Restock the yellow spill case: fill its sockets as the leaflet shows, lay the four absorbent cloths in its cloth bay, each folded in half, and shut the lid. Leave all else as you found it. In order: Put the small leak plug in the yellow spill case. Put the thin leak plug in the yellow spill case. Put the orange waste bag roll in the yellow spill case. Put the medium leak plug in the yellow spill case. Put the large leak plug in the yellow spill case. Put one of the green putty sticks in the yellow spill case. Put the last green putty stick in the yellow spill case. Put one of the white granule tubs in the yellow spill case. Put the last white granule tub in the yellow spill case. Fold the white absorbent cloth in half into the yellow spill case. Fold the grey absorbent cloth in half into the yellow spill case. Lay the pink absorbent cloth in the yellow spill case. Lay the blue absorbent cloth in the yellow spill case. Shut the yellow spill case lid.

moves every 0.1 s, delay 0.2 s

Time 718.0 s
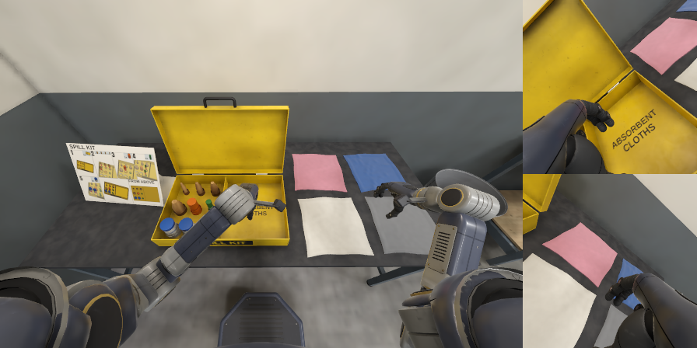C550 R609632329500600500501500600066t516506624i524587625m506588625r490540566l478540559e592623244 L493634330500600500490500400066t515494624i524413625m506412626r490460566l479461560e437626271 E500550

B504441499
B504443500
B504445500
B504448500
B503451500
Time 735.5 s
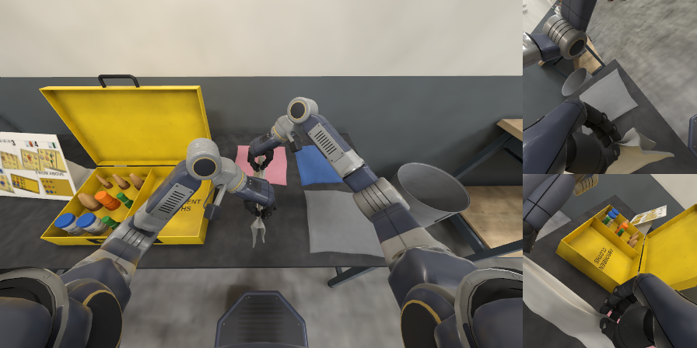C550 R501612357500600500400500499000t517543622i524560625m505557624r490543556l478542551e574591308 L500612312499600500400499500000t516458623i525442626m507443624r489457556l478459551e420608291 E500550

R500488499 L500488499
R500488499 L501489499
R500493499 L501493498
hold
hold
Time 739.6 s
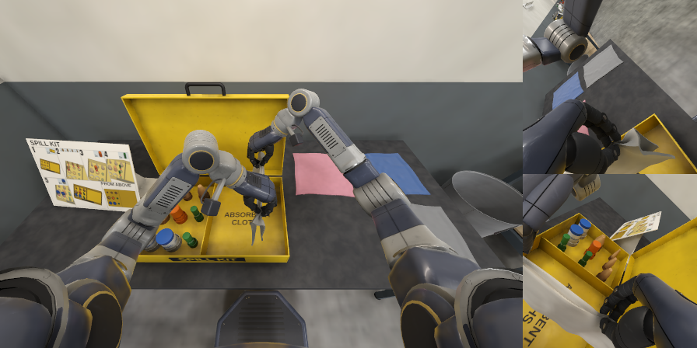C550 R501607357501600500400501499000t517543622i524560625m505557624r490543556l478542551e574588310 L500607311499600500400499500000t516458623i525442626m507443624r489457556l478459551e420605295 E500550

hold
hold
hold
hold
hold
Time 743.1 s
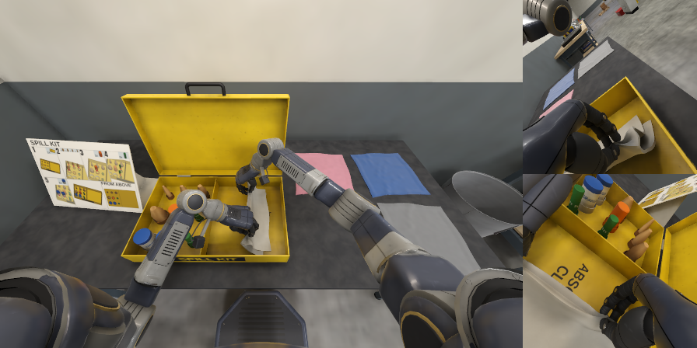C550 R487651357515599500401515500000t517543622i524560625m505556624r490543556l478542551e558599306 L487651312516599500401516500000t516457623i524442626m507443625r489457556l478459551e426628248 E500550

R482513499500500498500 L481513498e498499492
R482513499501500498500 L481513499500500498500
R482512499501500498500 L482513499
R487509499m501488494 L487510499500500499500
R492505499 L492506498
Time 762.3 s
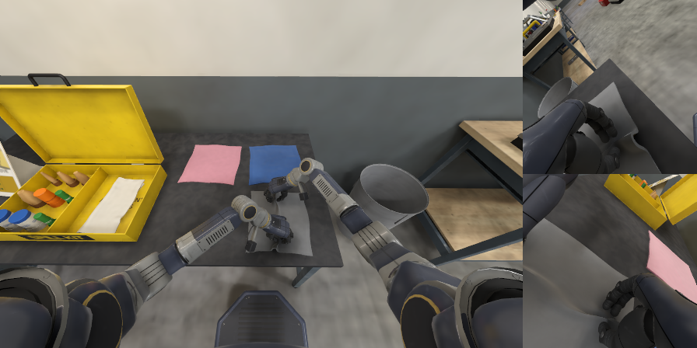C550 R518668358498600500400498508013t517539620i523569624m506567623r490540561l479540555e576613289 L517668313502600500400502508013t516461620i523433624m506434623r490460561l479460555e429624273 E500550

Rt499494502i500497500m500500501r500501497l500501498 L499503499t500506502m500500501r500499498l500499498
R502503499t499493503i500498501m500501502 Lt499506502i500501501
Rt499494502l500501499 Lt499506502r499498500l500499500
Rt499494502r499501501l500501501 Lt499506502m500499501r499499502l500500502
Rr500500501l500500501 Lr500500502
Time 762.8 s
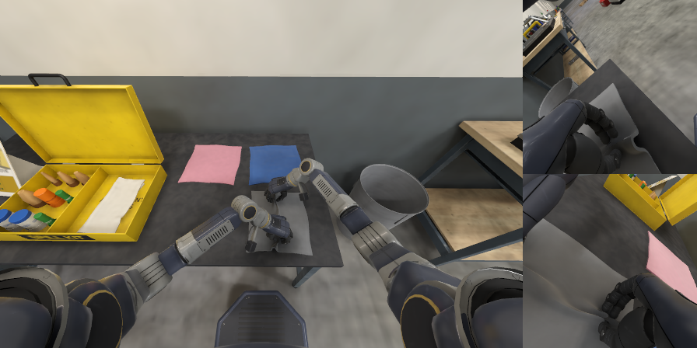C550 R518668358498600500400498508014t516536622i523567625m506564624r490541557l479540552e576613289 L518668313502600500400502508015t516465622i523434625m506435624r490459558l479459553e429624273 E500550

Rt499494502i501499500m500502501r500500503l500500503 Lt500506501i501499500m500498501
Rt499491502i501501500m500504501r500499504l501499504 Lt499508501i501498500m500497501r500502503l500500503
Rt499490501i501503500m500505501l500499503 L498503499t499509502i501496500m500496501r500502504
Rt499489501m500506501 Lt499510502m500495501l501501505
Rt498488501r500500502l500500502 Lt499510502r500500502
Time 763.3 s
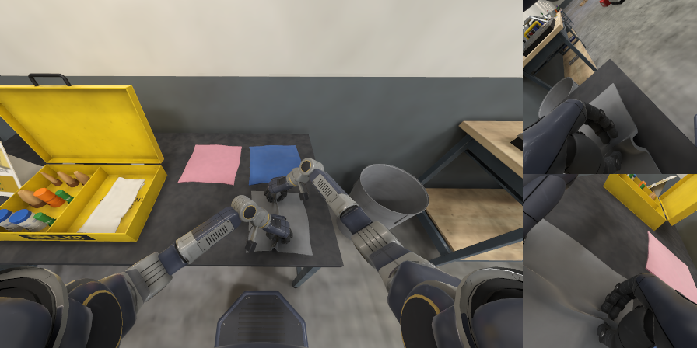C550 R518668358498600500400498508018t516534623i524567625m506565624r490541562l479540556e576613290 L518668313502600500400502508019t516468623i523433625m506434624r490461562l478460556e429624273 E500550

R501503498t499493502m500503502r500500504l501499503 Lt500506502m500498501r500499503
Rt499501501i500499500m500499501r500500503 Lt500500501i500500501m500501500r500499501l500501500
Rt500507499i500497499m500497499r500500499l501500499 L499504499t500496500i500502500m500503500r500499498l500500497
Rt500510497i499495499m500495498r500500497 Lt500495499m500504499r500500497
Rt501511497i499494499m500494498 L499503499t500494498i500504499m500505499r500500497
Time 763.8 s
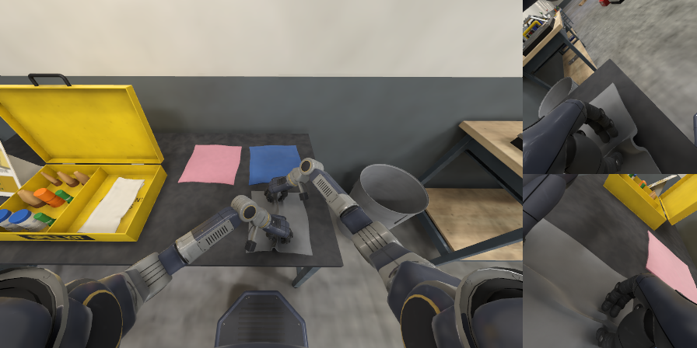C550 R518668358498600500400498508022t516530624i524568625m506567625r490540565l479539559e576613290 L517668313502600500400502508020t515468623i523433625m506433625r490460565l479461559e429624273 E500550

Rt502516495i499492498m500493498r500500497l501500497 Lt501489497i499506499m500507498r500500497l501499498
Rt502516495i499491498m500493498r500500497 Lt501486496i499508498m500507498l501499498
R501503499t502518493i499488497m499491497 L500503499t502480492i499512497m499511496r500500497l501499498
R502504499t501514494r500500497l500500498 Lt502483493r500500497l500500498
Rt501512495l500500498 L499503499t502487495l500500498
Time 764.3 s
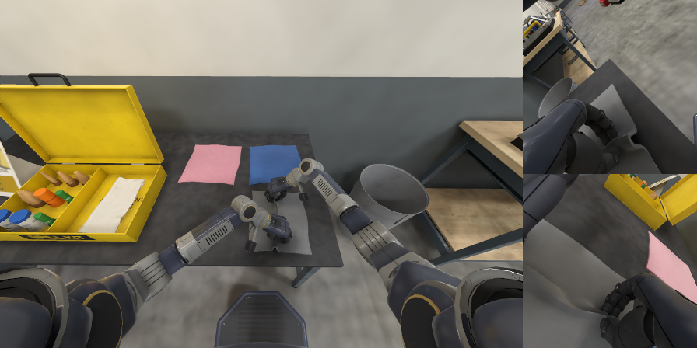C550 R518668358498600500400498508004t517543620i523564624m506560623r490540560l479539555e576613289 L518668313502600500400502508006t515458621i523436624m506438623r490460560l479460555e429624273 E500550

Rt500510496i499491498m500494498r500501497 Lt502491497i499507498m500507498r500499498l500500498
Rt500507498i499492498m500495499l500501498 L498504499t502493498m500506499l500499498
Rt500508497i499491498m500494498 Lt502491497i499508498m500507498r500499499
Rt500509497i499490498r499501499 Lr499499499
Rt501513495i499488497m500492497l500501499 Lt502487494i499510497m500509496l500499499
R502504499t501518492i498486496m500489496r500501499 Lt503482491i498513496m499512495r499499499
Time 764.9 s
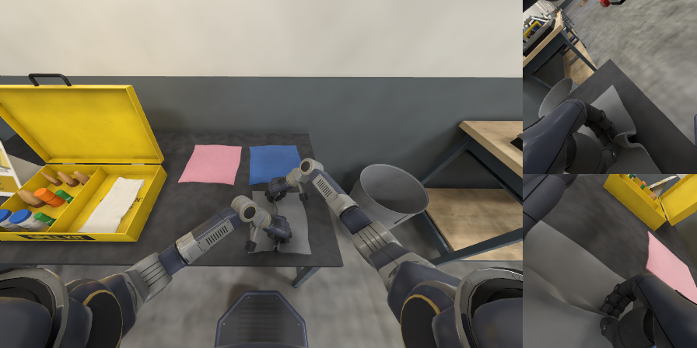C550 R518668358497600500400497508003t517543621i523562625m506559623r490541557l479540552e576613290 L518668313503600500400503508003t515457621i523438625m506440624r490459557l478459552e429624273 E500550

Rt502519490i498485495m500488495r500502499l500501499 Lt503481491r500499499
R503504498t501520490 L498503499m499512495r500498499
Ri498485495 Lt503481491i498514495m500512495
Rm499488495 L498504500t504480491m500513495
Rt501521490
Lt503480490
Ri498484495m499488494 Li498515495
Rm499487494 Lm499513494
R502504499
Rt502522489i497484494 Lt503479490
R503503498 L498503500
R503496498500499499500 L498497500501498502500
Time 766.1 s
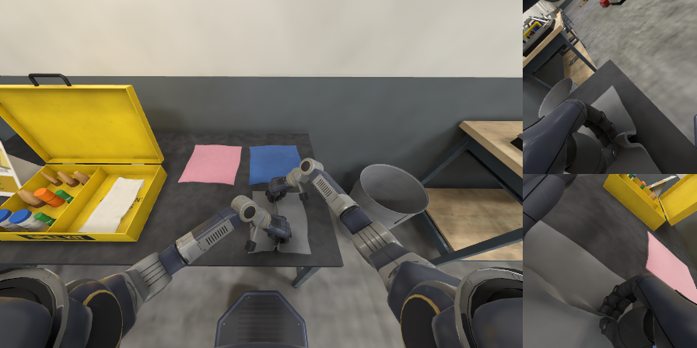C550 R518668358497600500400497508001t518543622i525561625m505557624r490543556l478541551e576613290 L518668313503600500400503508001t515456621i523439625m506441624r490457556l478458551e429624273 E500550

R503488498500498498500 L498489500501497502500m500514494
R502478499500496498500 L498478499500497501500i498515494
R501472498500496498500t501523489 L498472499500496502500
R501470498500497499500 L499470498t504478489i498515494
R501471498500498499500 L499470498500498501500
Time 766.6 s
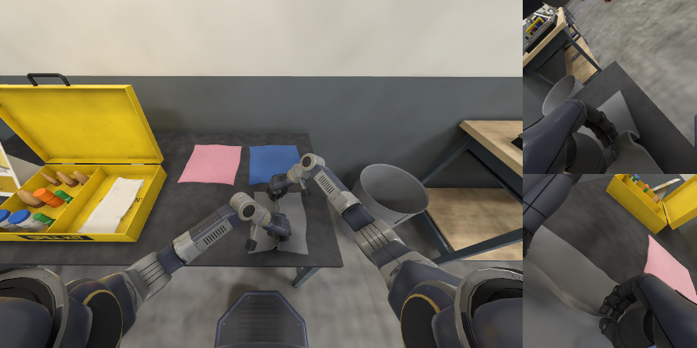C550 R519660357500600500400500503000t517543622i524560625m505556624r490543556l478541551e577611291 L517660312500600500400500503001t515457622i523439625m506442624r490457556l478458551e428623273 E500550

R500471499m500488494 L500471499
R500471499i497484494 L500471500
R499470500 L500471499
R497471499e504488510 L498471498e497490517
R494472499m501488494 L496472498
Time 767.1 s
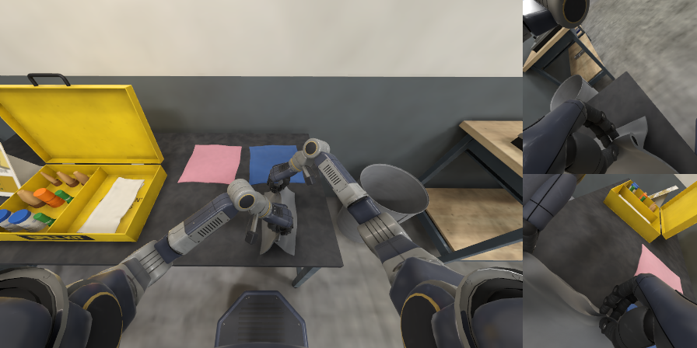C550 R519645357501600500400501502000t517543622i525560625m505556624r490543556l478541551e579608293 L516645312499600500400499501001t515457622i523440625m507442624r490457556l478458551e428620279 E500550

R493472499 L493473499
R490473499t501524488 L490473499
R487474499i496484494 L488474499
R486474499t501524488 L487474499
R486474499 L486474499
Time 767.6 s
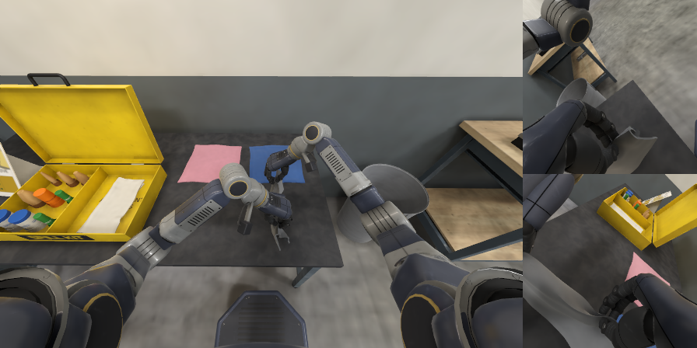C550 R514628357501600500400501501000t518543622i525560625m506556624r490543556l478541551e579601299 L512628312499600500400499501001t515457622i523440625m507442624r490457556l478458551e426614287 E500550

R486474499m499487493 L487474499
R486474499 L487474499
R487474499 L487474499
R488475499e494483512 L488475499e493486512
R490480499 L491481498
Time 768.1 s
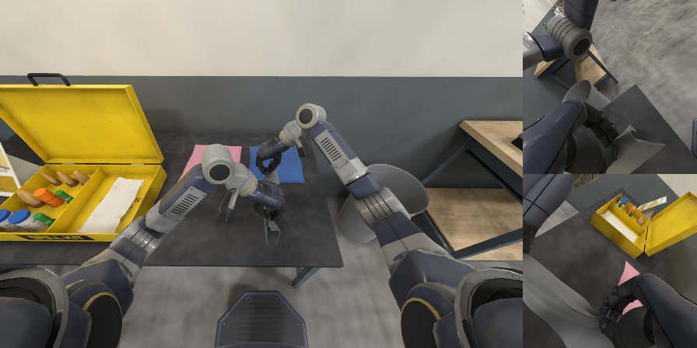C550 R507614357501600500400501501000t518543622i524560625m507556624r490543556l478541551e575594306 L505614312499600500400499501001t515457622i523440625m507442624r490457556l478458551e423609292 E500550

R494487499 L494487498
R497494499 L497494499
hold
hold
hold
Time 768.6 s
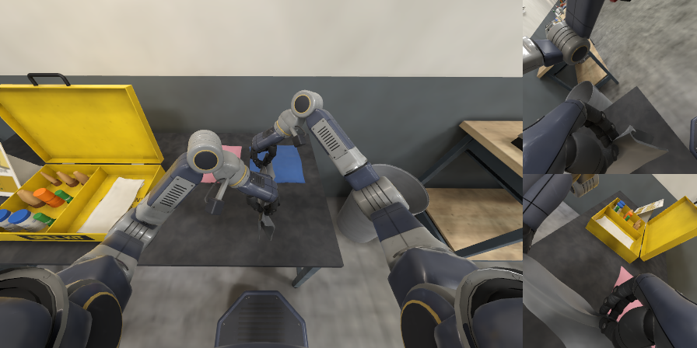C550 R504608357501600500400501501000t518543622i524560625m507556624r490543556l478541551e574590309 L502608312499600500400499501001t515457622i523440625m507442624r490457556l478458551e421605295 E500550

hold
hold
hold
hold
hold
